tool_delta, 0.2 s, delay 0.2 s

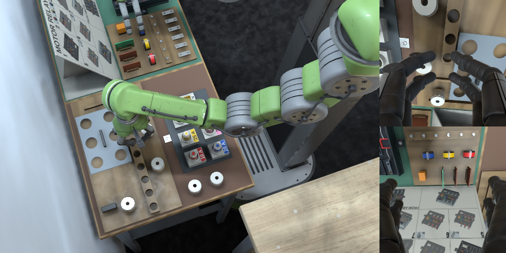R -178 1053 805, 0 100 0, 33 0 -94, 126, tips 18 -74 147, 18 74 147, -18 74 147, -18 -74 147. L -151 1161 438, 1 100 -1, -92 1 -40, 19, tips 19 17 147, 18 -18 147, -18 -18 146, -18 18 146. Base. Camera 1261, 1 93 37, 100 -1 0

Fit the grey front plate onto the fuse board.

R501500500 L444585513499499507501t500500500i500500499m500500500r500500500 B500500500
